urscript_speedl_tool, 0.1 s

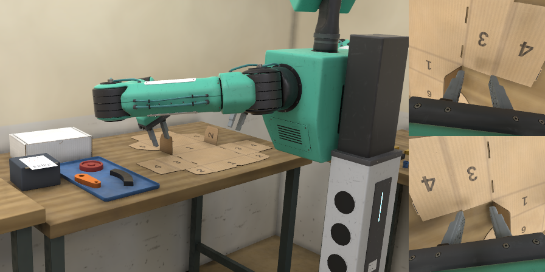R 146 492 2057, -30 92 -26, -67 -40 -63, 44. L -133 492 1798, 28 92 27, -67 39 -63, 44. Base. Camera 571, 1 25 97, 100 -5 0

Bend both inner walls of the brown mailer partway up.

speedl(in_tool([0.124, -0.210, 0.007, 0.59, -0.01, 0.01]), a=5) # right
rq_move(153) # right
speedl(in_tool([0.126, 0.209, 0.009, -0.61, 0.02, -0.01]), a=5) # left
rq_move(153) # left
set_base([0.000, 0.000, 0.00])
